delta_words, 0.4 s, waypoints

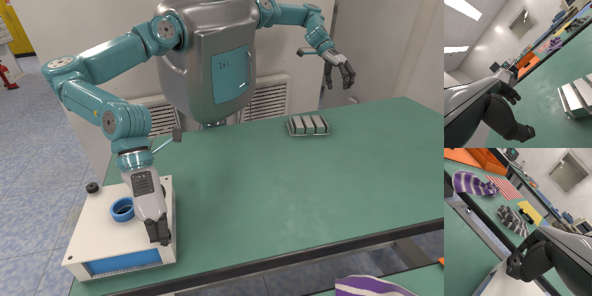R -146 398 296, 0 100 0, 29 0 -96, 13, tips 14 27 125, 15 66 126, 7 44 69. L 405 372 884, 14 94 -31, -37 34 87, 61, tips 15 -9 125, 21 -85 125, 4 -85 125. Base. Camera 503, -5 57 82, 100 8 0

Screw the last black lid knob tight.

R right 1 tipaway 0 open 3t490500500i511501500m500500501 L right 0 open 1t500500500i500500500m500500500 B500500500
